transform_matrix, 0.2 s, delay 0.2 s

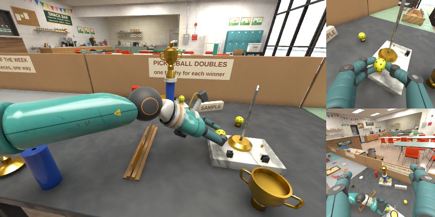R 440 -147 1299, 78 58 -23, 58 -81 -5, 126, tips 0 -75 146, 12 74 147, -12 74 147. L 523 -94 819, 36 -79 -50, -90 -43 4, 17, tips 0 17 144, 12 -17 146, -12 -17 145. Base. Head 9 26. Camera 196 15 1049, 89 14 -44, 16 -99 0
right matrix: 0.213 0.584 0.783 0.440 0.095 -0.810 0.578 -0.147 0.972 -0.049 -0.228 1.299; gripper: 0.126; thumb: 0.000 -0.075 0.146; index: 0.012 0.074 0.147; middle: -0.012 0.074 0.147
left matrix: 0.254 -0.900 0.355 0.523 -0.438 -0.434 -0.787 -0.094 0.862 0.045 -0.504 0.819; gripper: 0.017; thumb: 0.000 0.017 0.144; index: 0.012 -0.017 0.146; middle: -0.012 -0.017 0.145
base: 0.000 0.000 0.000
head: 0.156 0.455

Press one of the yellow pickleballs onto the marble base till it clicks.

right matrix: 0.214 0.584 0.783 0.442 0.094 -0.810 0.578 -0.148 0.972 -0.050 -0.229 1.299
left matrix: 0.264 -0.899 0.350 0.524 -0.452 -0.436 -0.778 -0.093 0.852 0.047 -0.521 0.819; gripper: 0.002; thumb: 0.000 -0.010 0.130; index: 0.012 0.004 0.136; middle: -0.012 0.004 0.136
head: 0.158 0.453
